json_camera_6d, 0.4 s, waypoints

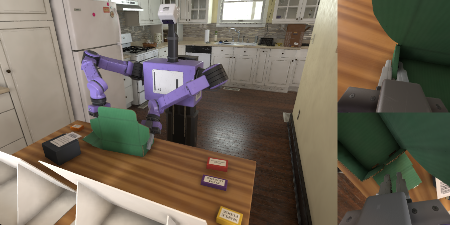R -333 76 1059, 0 95 31, -67 23 -70, 15. L -105 159 998, -20 90 -38, -96 -9 28, 13. Base. Camera 582, -1 -91 -41
{"right": {"position": [-0.333, 0.076, 1.059], "rotation": [0.742, 0.211, -0.637, -0.671, 0.231, -0.705], "gripper": 0.015}, "left": {"position": [-0.105, 0.159, 0.998], "rotation": [-0.215, -0.417, -0.883, -0.956, -0.092, 0.277], "gripper": 0.013}, "base": [0.000, 0.000, 0.000]}

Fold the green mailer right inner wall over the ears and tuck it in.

{"right": {"position": [-0.403, 0.086, 1.064], "rotation": [0.054, 0.169, -0.984, -0.998, 0.020, -0.052], "gripper": 0.009}, "left": {"position": [-0.107, 0.169, 0.998], "rotation": [-0.208, -0.414, -0.886, -0.960, -0.087, 0.266], "gripper": 0.010}, "base": [0.000, 0.000, 0.000]}
